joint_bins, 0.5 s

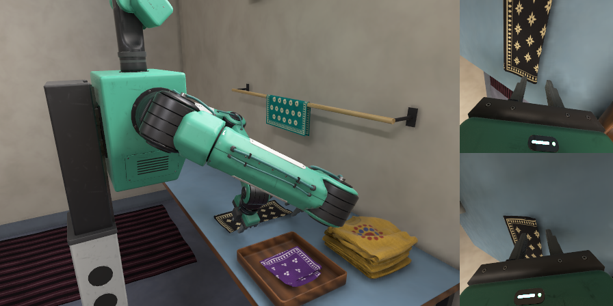R joints 58 32 -85 85 89 -50 -136, 590 -47 46, -1 56 -83, -1 -83 -56, 40. L joints 71 -9 -116 91 80 -102 107, 351 -46 46, -1 56 -83, -1 -83 -56, 40. Torso joints 737. Base. Camera -109 -902 637, 43 85 -31, 89 -46 -3

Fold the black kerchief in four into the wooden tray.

140 137 120 153 98 121 198 102 144 149 128 167 116 141 108 102 128 128 128 128
